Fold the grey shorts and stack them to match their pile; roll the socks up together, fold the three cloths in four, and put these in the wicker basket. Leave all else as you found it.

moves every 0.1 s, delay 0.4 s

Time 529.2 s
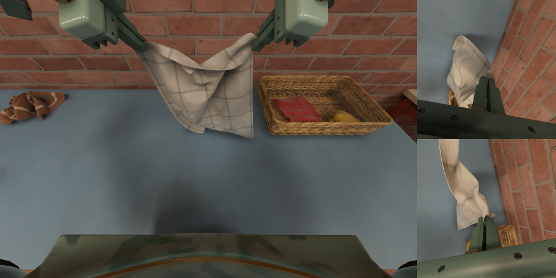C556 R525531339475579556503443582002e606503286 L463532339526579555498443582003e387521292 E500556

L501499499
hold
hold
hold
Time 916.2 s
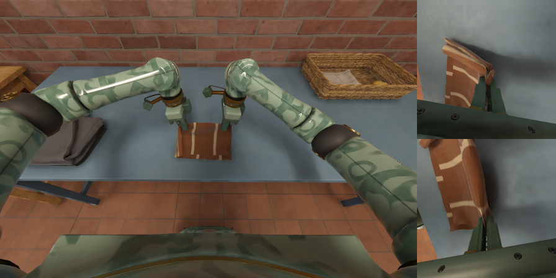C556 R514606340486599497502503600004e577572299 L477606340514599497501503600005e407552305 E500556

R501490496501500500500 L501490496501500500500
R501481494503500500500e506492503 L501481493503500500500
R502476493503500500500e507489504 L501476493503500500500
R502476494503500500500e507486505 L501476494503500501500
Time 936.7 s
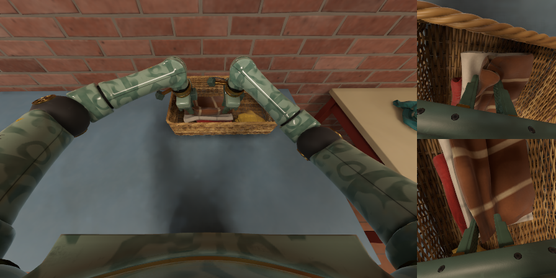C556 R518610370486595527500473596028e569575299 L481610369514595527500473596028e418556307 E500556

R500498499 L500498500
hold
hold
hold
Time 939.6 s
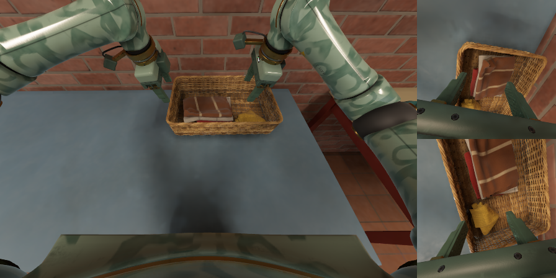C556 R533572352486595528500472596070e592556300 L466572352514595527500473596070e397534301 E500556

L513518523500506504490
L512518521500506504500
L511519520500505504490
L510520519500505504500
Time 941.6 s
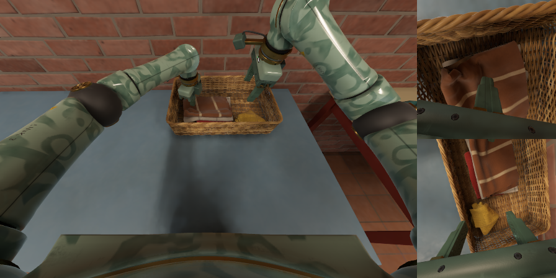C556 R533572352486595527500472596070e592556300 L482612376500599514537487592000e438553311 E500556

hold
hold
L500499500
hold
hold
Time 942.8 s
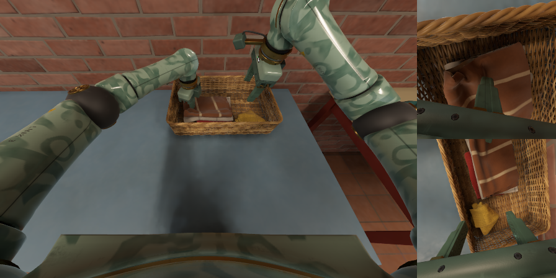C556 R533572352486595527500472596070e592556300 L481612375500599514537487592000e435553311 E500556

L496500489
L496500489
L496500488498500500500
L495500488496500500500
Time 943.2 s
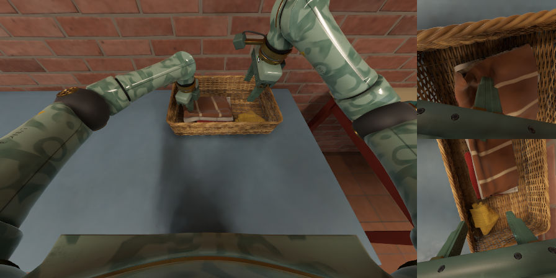C556 R533572352486595527500472596070e592556300 L480612371500599514537487592000e431554310 E500556

L495500488495500500500
L495500487495500500500
L495500487495500500500
L496500487495500500500
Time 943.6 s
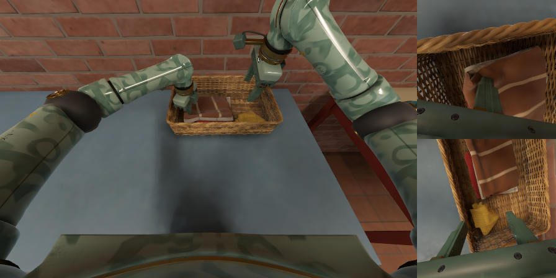C556 R533572352486595527500472596070e592556300 L478612366500599513537488592000e426554309 E500556

L496499487
L495498487
L496497488
L497497489
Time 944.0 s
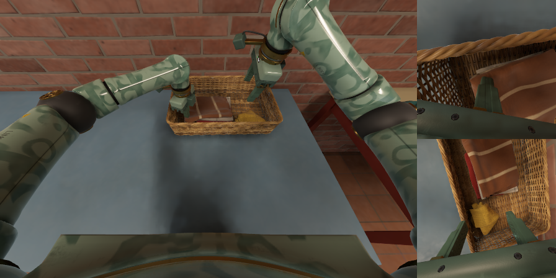C556 R533572352486595527500472596070e592556300 L476613360500600504537496593000e422554309 E500556

L498497493
hold
hold
hold
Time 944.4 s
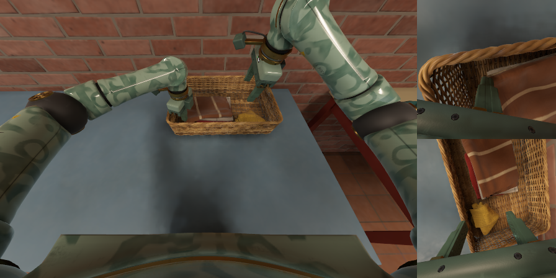C556 R533572352486595527500472596070e592556300 L474612355500600504537496593000e417554308 E500556

hold
L500493498
L499486496
L498481496
L498480496500500500510
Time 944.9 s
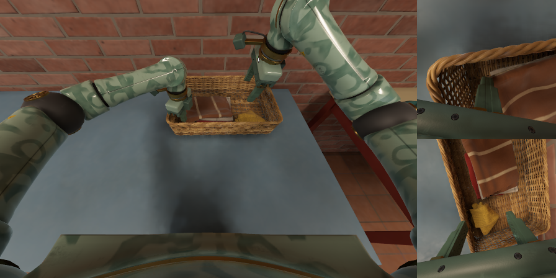C556 R533572352486595527500472596070e592556300 L474612355500600504537497593000e417554307 E500556

L498479497501498499509
L498477498503495498506
L498475498504494498500
L497474498504494498506
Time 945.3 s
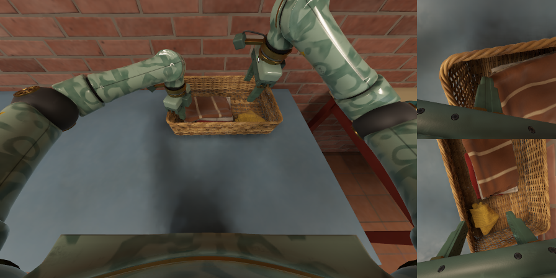C556 R533572352486595527500472596070e592556300 L473605354500600504537496593000e415551308 E500556

L497474498504494497500
L495474498504494497517
L495475496504493496500
L494476494505492495517
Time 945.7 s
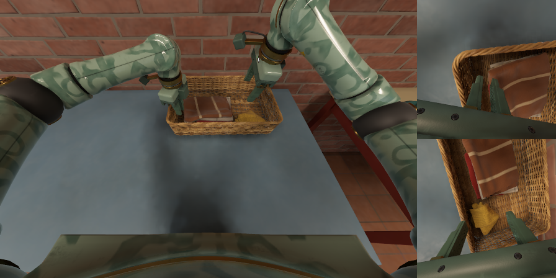C556 R533572352486595527500472596070e592556300 L472596353503600508530491595020e411546307 E500556

L492476492506492495500
L490477489505492495516
L489476488505492494500
L489479487505493495500
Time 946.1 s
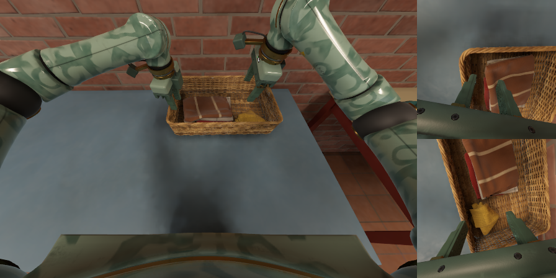C556 R533572352486595527500472596070e592556300 L470585352507599515520483597050e406540306 E500556

L493487491503495497500
hold
hold
hold
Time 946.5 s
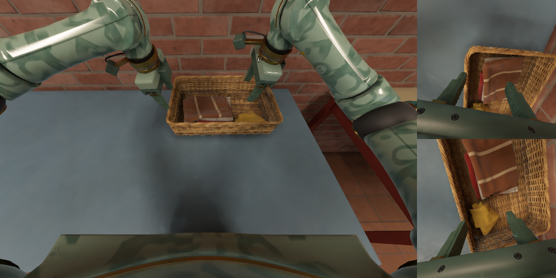C556 R533572352486595527500472596070e592556300 L466575347513596525506474596070e397536301 E500556

hold
hold
E506497
E526489
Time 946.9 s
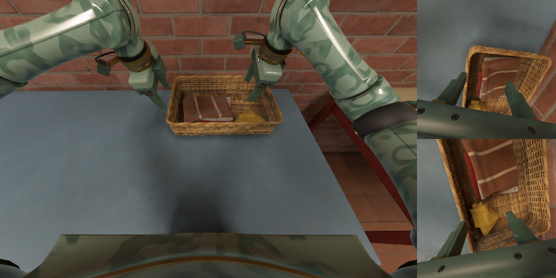C556 R533572352486595527500472596070e592556300 L465573346514595527503472596070e393534299 E500556

E556476
E590463
E619451
E639442
E650438
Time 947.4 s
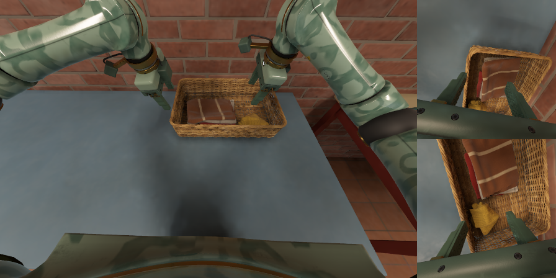C555 R540572350487595528505472596070e595556295 L471573347515595526508473596070e397535304 E503555

E649438
E637443
E614452
E583465
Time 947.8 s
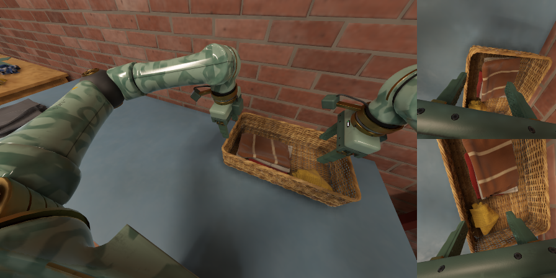C543 R590576313503595531551472582070e612559237 L528576343526595515553473580070e443538342 E532543

E548480
hold
hold
hold
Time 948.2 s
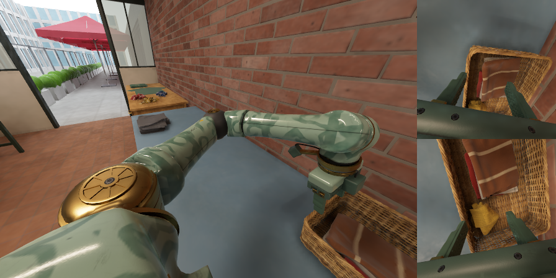C529 R619580248519595524587472541070e596564172 L584581307530595499588473538070e511543352 E565529

hold
hold
hold
R484498492500500500509 L486497498500500500509
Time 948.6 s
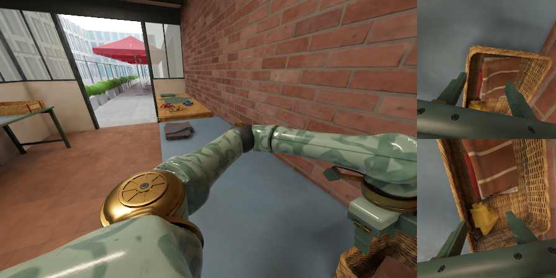C526 R620581233522595522591472531070e589565161 L592582296530595495592473528070e525544349 E572526

R469496485500500500517e497495478 L472495496500500500518
R463495481e497493476 L466494495
R463495482500500501509e497491477 L467495495500500500509
R464496482e496489477 L468496495
R464495482499500501509e496488479 L468495495500500500509
R462496482 L466495495
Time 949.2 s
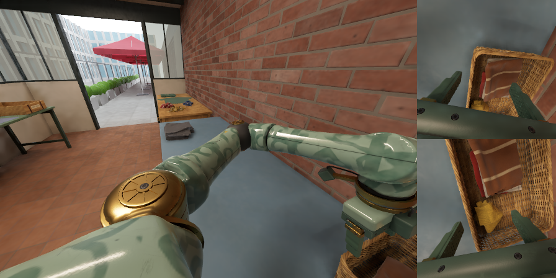C526 R613581230522595522591472531087e588564156 L586581295530595495592472528088e522542351 E572526

R465496483 L469495496
R479497489 L481497497
hold
hold
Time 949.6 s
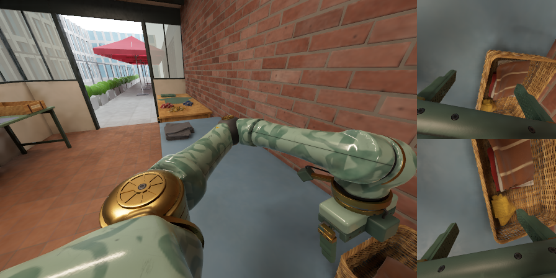C526 R598579223522595522591472531105e586560146 L572579293531595495592472528106e515540355 E572526

R500500500500500500500
L499499500
hold
hold
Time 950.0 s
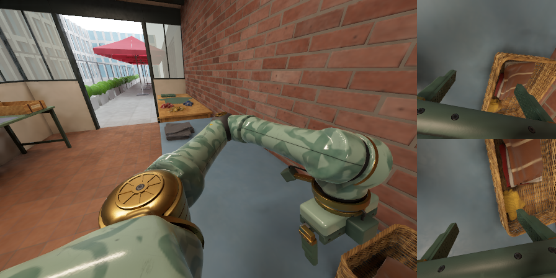C526 R589578218522595522591472531105e586556141 L564578292531595495592472528106e512538357 E572526

hold
hold
hold
hold
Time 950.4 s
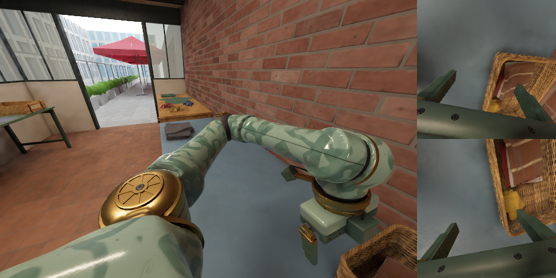C526 R589578218522595522591472531105e585556141 L564578292530595495592472528106e512538357 E572526

hold
hold
hold
hold
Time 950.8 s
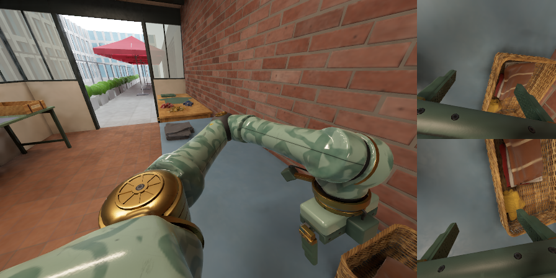C526 R589578218521595522591472531105e585556141 L564578292530595495592472528106e512538357 E572526

hold
hold
hold
hold
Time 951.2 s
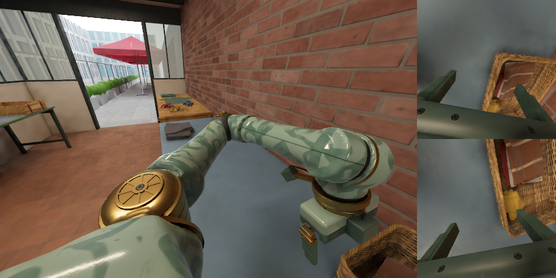C526 R589578218521595522591472531105e585556141 L564578292530595495592472528106e512538357 E572526

done
